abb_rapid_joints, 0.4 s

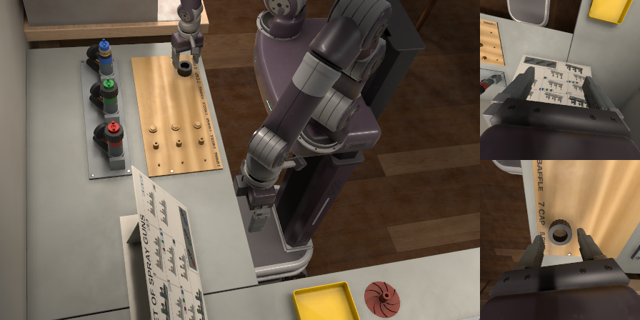R joints 39 43 48 93 -2 -4 38, 281 -368 53, 0 0 -100, 97 26 0, 65. L joints 38 -1 21 121 0 39 -38, 282 364 358, 0 1 -100, 0 100 1, 94. Torso joints 876. Base. Camera 563 840 1315, -25 -51 -82, -96 22 15
T_ROB_R: MoveAbsJ [39.3,43.1,48.0,92.8,-2.1,-4.1,38.1], vmax, fine, tool0;
T_ROB_R: g_MoveTo 65.0;
T_ROB_L: MoveAbsJ [38.2,-1.2,20.7,120.8,-0.4,39.5,-37.9], vmax, fine, tool0;
T_ROB_L: g_MoveTo 94.0;
Set_torso [876.0];
Set_base [0.0,0.0,0.0];

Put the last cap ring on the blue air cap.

T_ROB_R: MoveAbsJ [39.5,48.5,48.3,88.3,-1.6,-5.4,37.3], vmax, fine, tool0;
Set_base [-0.2,-0.2,0.0];
